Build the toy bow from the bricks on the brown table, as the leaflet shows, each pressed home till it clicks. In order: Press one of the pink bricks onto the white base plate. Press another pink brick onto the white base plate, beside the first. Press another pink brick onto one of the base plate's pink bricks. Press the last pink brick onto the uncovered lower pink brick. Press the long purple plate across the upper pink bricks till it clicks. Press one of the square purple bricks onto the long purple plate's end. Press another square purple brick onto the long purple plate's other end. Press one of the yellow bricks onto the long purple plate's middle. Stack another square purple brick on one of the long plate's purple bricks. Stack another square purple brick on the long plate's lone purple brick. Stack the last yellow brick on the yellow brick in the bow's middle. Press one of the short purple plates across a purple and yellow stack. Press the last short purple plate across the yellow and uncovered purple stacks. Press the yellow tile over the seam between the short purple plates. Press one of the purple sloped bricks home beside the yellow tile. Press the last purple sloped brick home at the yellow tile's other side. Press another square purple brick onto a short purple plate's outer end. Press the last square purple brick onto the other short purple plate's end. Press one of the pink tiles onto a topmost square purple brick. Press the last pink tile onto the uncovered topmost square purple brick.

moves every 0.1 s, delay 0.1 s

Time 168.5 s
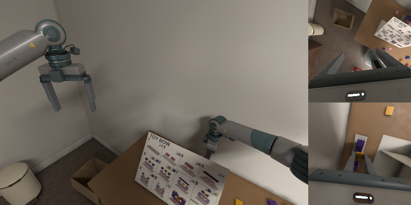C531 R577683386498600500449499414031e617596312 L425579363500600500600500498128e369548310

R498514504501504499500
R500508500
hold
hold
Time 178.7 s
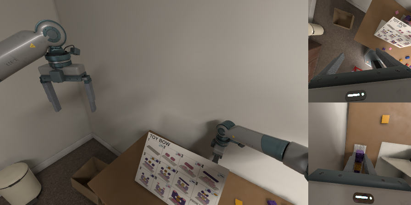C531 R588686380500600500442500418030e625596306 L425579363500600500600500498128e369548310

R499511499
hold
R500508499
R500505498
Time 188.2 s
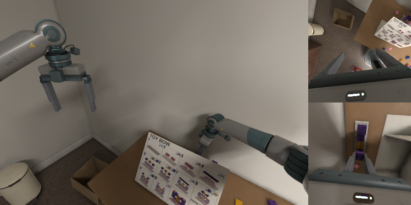C531 R567680395487599509438499422031e616596313 L425579363500600500600500498128e369548310

R485510509
R494509504501498500500
R498507500
hold
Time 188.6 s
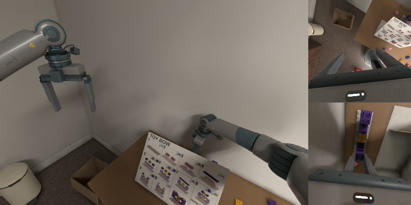C531 R562684399487599509442500418030e608599317 L425579363500600500600500498128e369548310

hold
hold
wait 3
R502499498
hold
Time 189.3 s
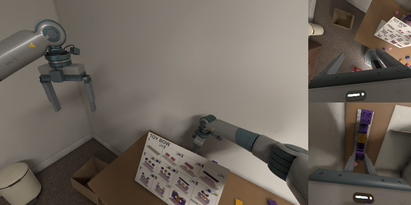C531 R562685399487599509442500418030e607599317 L425579363500600500600500498128e369548310

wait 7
R500499499
R500500499
R499502499
R500507499
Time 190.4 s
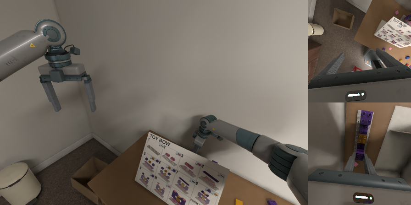C531 R562685399487599509442500418030e607599317 L425579363500600500600500498128e369548310

R500512499
R500511498
R500509498
R500504498
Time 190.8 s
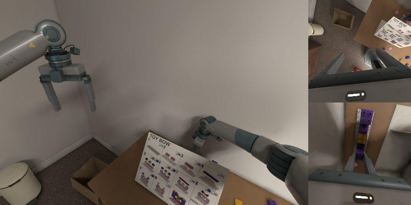C531 R562687400487599509442500418031e607600318 L425579363500600500600500498128e369548311

R500501498
hold
R500500498
hold
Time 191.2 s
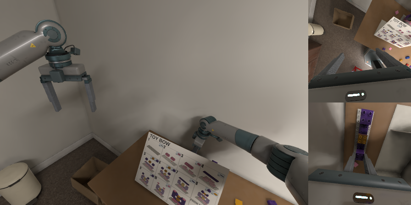C531 R562687399487599509442500418030e607600317 L425579364500600500600500498128e369548310

hold
R500500498500500499518
hold
hold
hold
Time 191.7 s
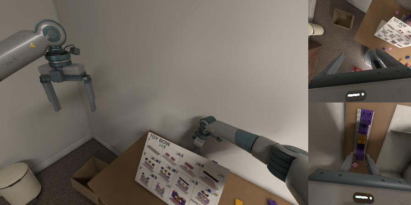C531 R562687399487599509442500418048e607600317 L425579363500600500600500498128e369548310

R500493499
R501482499
R507474494500498501500
R517473486501494501500
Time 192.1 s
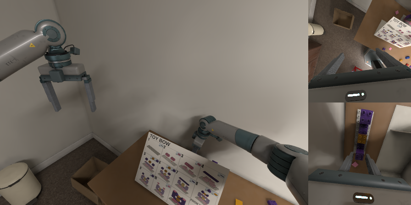C531 R562685399488599509442500418048e607599317 L425579363500600500600500498128e369548310

R529478474501488502500
R539484462501484502500
R546489452501480503500
R550494443500478503500
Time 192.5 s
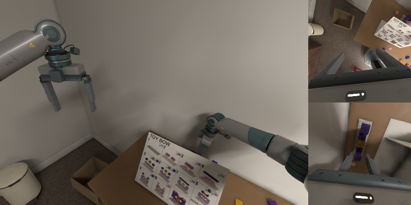C531 R570678392485599509451501413048e619596311 L425579363500600500600500498128e369548310

R550497435500477503500
R548501427499477502500
R543502421499477502500
R538504415499478501500e547486440
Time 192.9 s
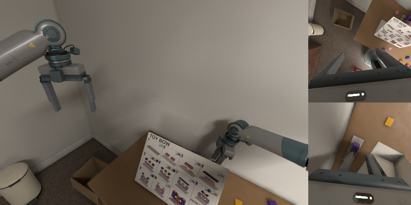C531 R585676373481598506475501403048e638593294 L425579363500600500600500498128e369548310

R531505411499479501500e542485439
R525507406499481500500e538482438
R520508403499482500500
R516509401499483500500
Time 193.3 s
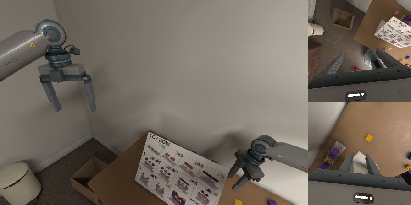C531 R597678345480598501498501400048e653588274 L425579364500600500600500498128e369548310

R512509400499483499500
R508509401499483499500
R506508402499484499500
R504508404499485499500
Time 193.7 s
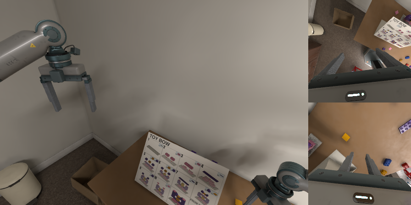C531 R601681313481598498518501402048e662581253 L425579364500600500600500498128e369548311

R503508409499486499500
R502507414499487499500
R501506421499488499500
R500505430499489500500
